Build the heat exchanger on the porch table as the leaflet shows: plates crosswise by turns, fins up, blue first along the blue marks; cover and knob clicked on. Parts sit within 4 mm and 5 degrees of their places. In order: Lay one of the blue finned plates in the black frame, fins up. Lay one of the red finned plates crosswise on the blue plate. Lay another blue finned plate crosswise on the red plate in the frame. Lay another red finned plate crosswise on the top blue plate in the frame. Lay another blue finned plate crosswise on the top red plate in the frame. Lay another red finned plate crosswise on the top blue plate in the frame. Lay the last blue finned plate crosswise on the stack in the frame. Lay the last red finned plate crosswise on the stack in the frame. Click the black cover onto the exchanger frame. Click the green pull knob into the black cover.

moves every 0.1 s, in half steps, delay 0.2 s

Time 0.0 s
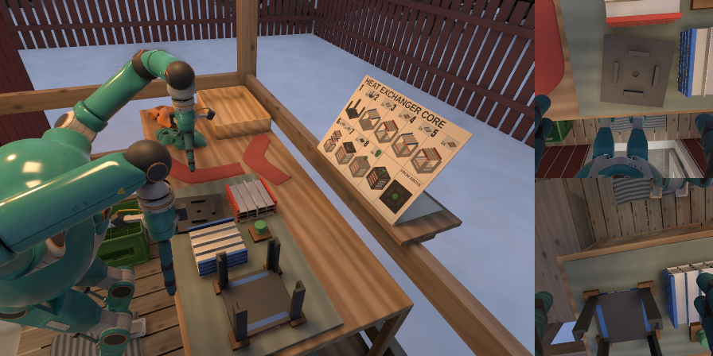C538 R456634354500600500473500596126t500425646i512574647m488574647e398589310 L448634449500600501526501403126t500575645i512426647m488426647e406590510

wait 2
R502500501501498498500
R505500504503496497500
R507500504504494495500
R511498505505494491500
R514498508506492487500
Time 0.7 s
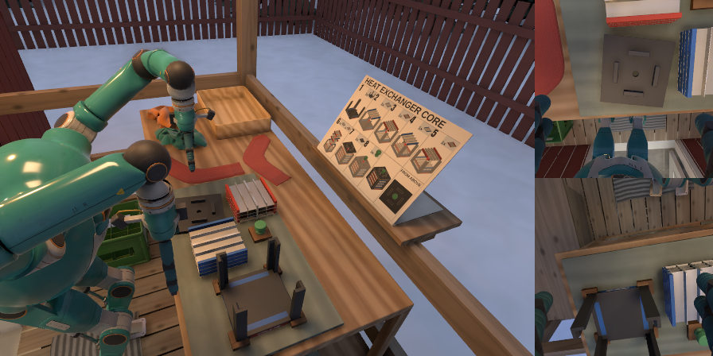C538 R457634355502600501471499596126t500425646i512574647m488574647e398590309 L448634450500600501526501403126t500575645i512426647m488426647e406590510

R519496512508488486500
R521494514509486484500
R524492518510484480500
R527490523513482477500
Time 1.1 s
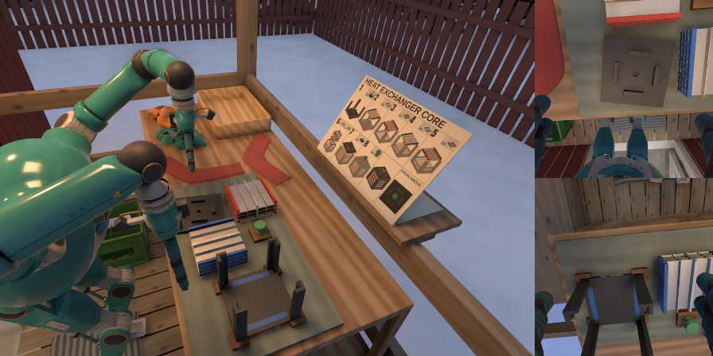C538 R461633357512599507463498593126t500425646i512574647m488574647e399594306 L448634449500600501526501403126t500575645i512426647m488426647e406590510

R529486528514478475500e518540476
R531482530515478471500
R531476536515476469500
R531468543515474465500
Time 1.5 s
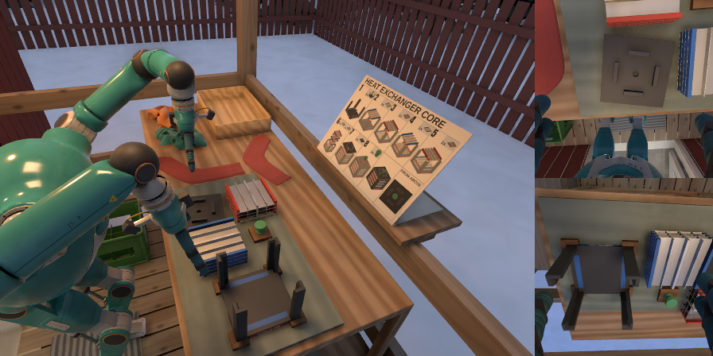C538 R468630363528594520449497586126t500425646i512574647m488574647e402602302 L448634449500600501526501403126t500575645i512426647m488426647e406590510

R530460546516472461500
R528450554519470458500
R524440559520470454500
R519428564523470451500e547558497
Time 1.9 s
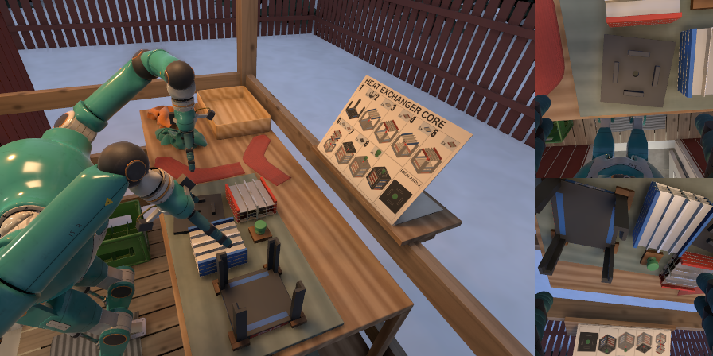C538 R474621373547580539432504573126t500425646i512574647m488574647e408611299 L448634450500600501526501403126t500575645i512426647m488426647e406590510

R514420571529474450500e555558506
R516434567537490467500e543542509
R516466553541508495500e523518507
R516492536542518514500e509504505
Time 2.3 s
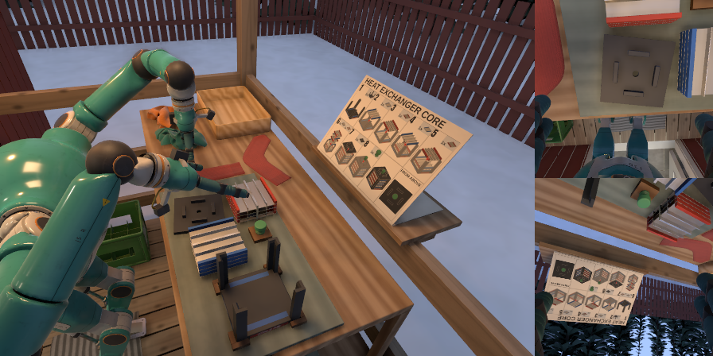C538 R478605388560552561424514564126t500425646i512574647m488574647e417621299 L448634449500600501526501403126t500575645i512426647m488426647e406590510

R519504528539522522500e500498500
R517508526540522527500e498492501
R515508525542520527500e496494499
R515510525544518528500e496496499
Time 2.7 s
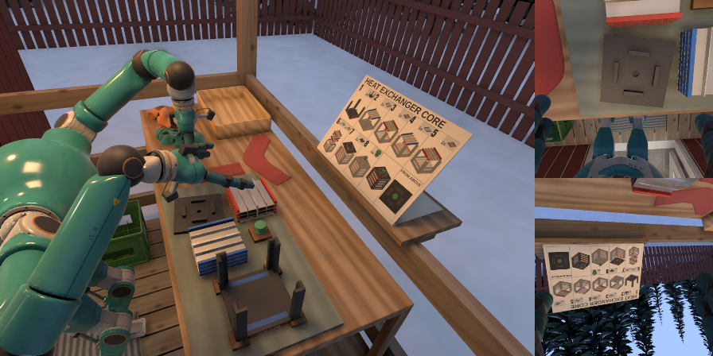C538 R482605395563542565435483574126t500425646i512574647m488574647e418620300 L448634449500600501526501403126t500575645i512426647m488426647e406590510

R513512525543516530500e494494498
R512510524545516530500e492492498
R507510525547514533500e492492498
R505514525546512535500e496496499
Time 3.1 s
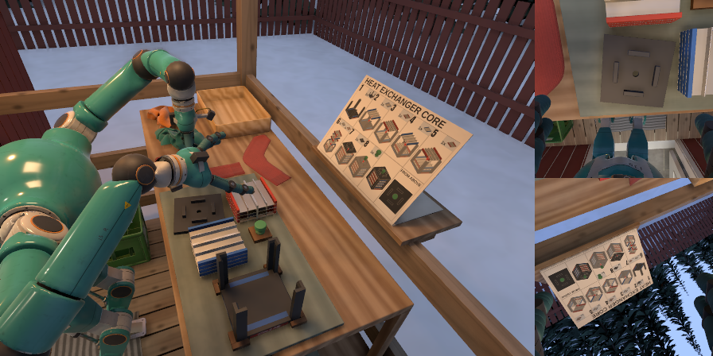C538 R485607400564533569452446570126t500425646i512574647m488574647e417619300 L448634449500600501526501403126t500575645i512426647m488426647e406590510

R504514522546510536500e494494498
R503514520547508537500e490492497
R502510515547508537500e488492497
R503510509546508536500e488492497
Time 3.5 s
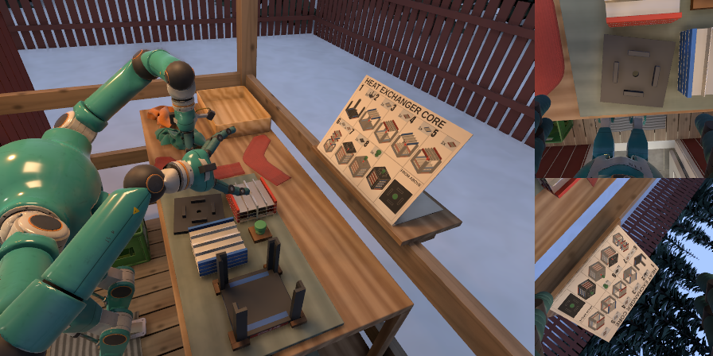C538 R486610406561524575479413545126t500425646i512574647m488574647e416618299 L448634449500600501526501403126t500575645i512426647m488426647e406590510

R503508505546508536500
R500508500546506536500
R496510499543504538500
R494510498542502540500
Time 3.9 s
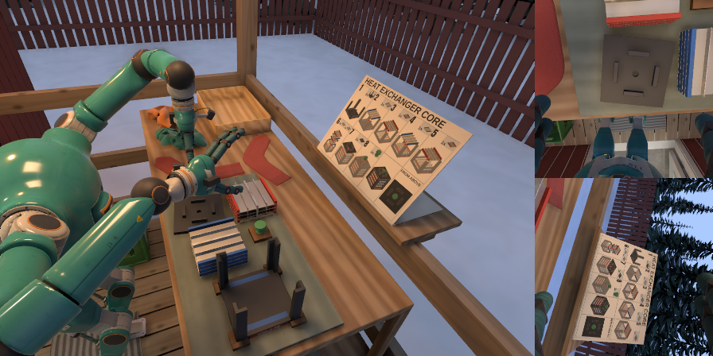C538 R486611407561515578503402517126t500425646i512574647m488574647e413616299 L448634449500600501526501403126t500575645i512426647m488426647e406590510

R492512498542500540500
R488508499542496540500e483496493
R481490507540486527500
R472458523534476500500
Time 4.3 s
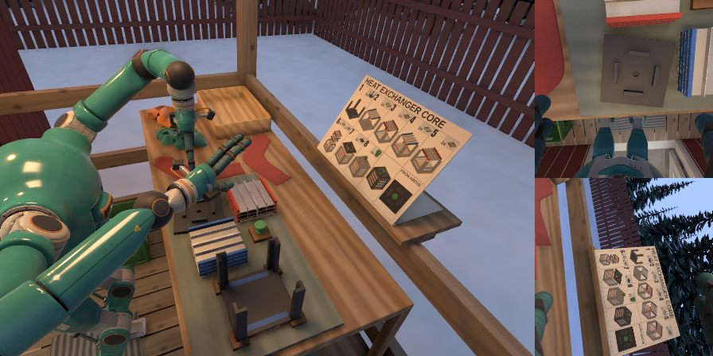C538 R484613406557508582531406487126t500425646i512574647m488574647e409614297 L448634450500600501526501403126t500575645i512426647m488426647e406590510

R464440535519470472500
R455436545507466454500
R447448545500464450500
R441462543496464451500e535506517
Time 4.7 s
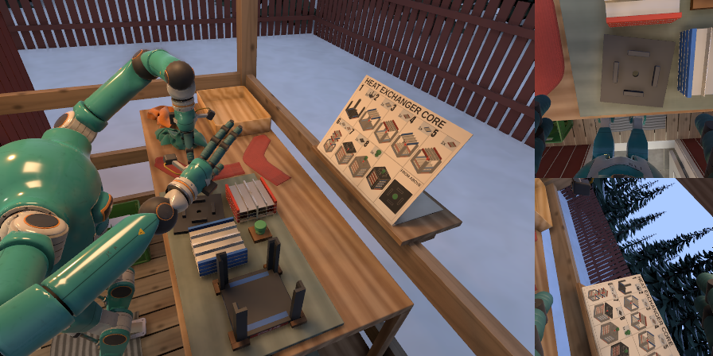C538 R476601413538487592522405478126t500425646i512574647m488574647e413617298 L448634449500600501526501403126t500575645i512426647m488426647e406590510

R437476542491464452500
R434490541487464452500
R439510538482464455500
R444520533480466456500
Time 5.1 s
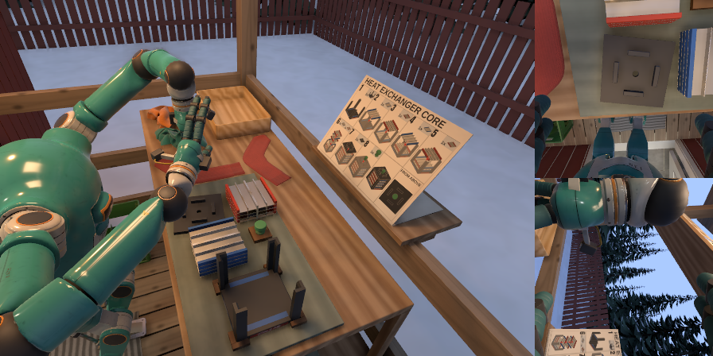C538 R462596423507485599492401485126t500425646i512574647m488574647e420618302 L448634449500600501526501403126t500575645i512426647m488426647e406590510

R452530529475470459500
R460540523472474462500
R468546516468474466500
R479550506462472474500
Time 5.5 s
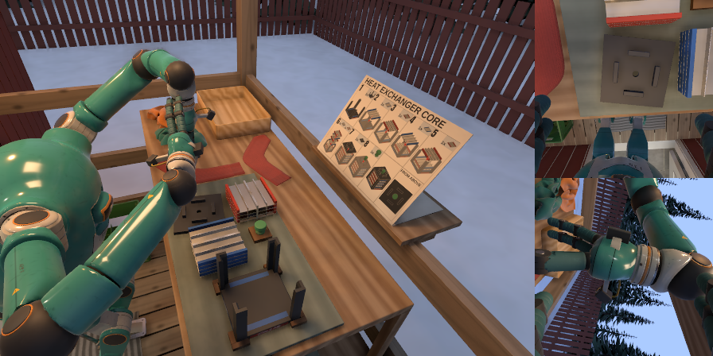C538 R451603429483504598464407498126t500425646i512574647m488574647e427617307 L448634449500600501526501403126t500575645i512426647m488426647e406590510

R493548496458476486500
R502546486456482493500
R508542479456486495500
R516540475455490497500
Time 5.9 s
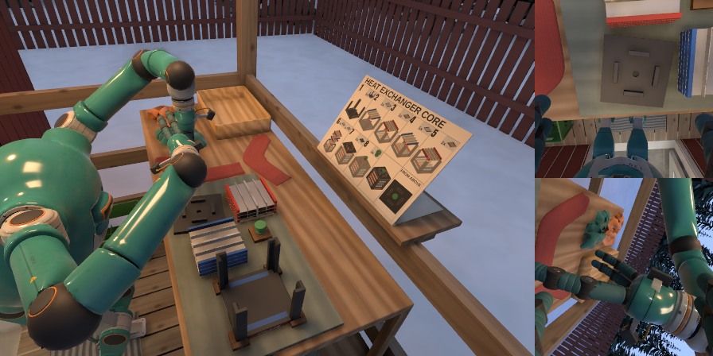C538 R448614428468535588451414517126t500425646i512574647m488574647e433615313 L448634450500600501526501403126t500575645i512426647m488426647e406590510

R521538471455494497500
R524536468455498497500
R525532466455502497500
R527528464456506495500
